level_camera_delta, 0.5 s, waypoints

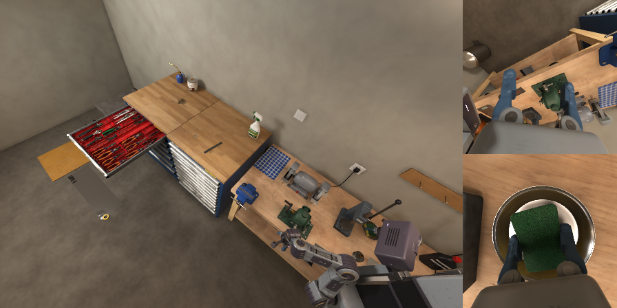R 1288 1421 358, 6 93 36, 99 0 -16, 60. L 417 1112 203, 3 100 4, -14 -3 99, 72. Base. Camera 2342, 9 81 58, 99 -12 0

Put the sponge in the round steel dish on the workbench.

R500482500500500500512 L500500500 B500501500
